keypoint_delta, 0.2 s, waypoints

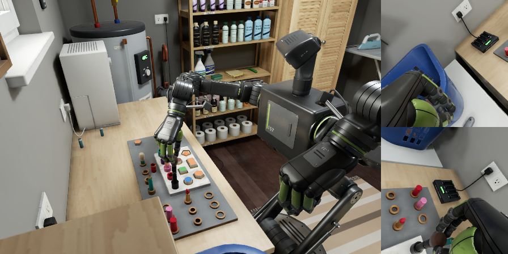R -74 513 705, 0 100 0, -48 0 -88, 18, tips 14 29 124, 24 62 125, 6 62 125, -10 43 56, -22 42 51. L 182 369 345, 0 100 -1, 97 0 23, 0, tips 15 -41 123, 24 -49 125, 6 -50 125, -10 -41 61, -22 -40 55. Camera 674, -2 49 87, 100 3 0

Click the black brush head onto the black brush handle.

R491504498504499489518500515t503527490i498485495m499488495r499500500l501500501 L500500500t501498499i499501499m500501499r500500500l500499500
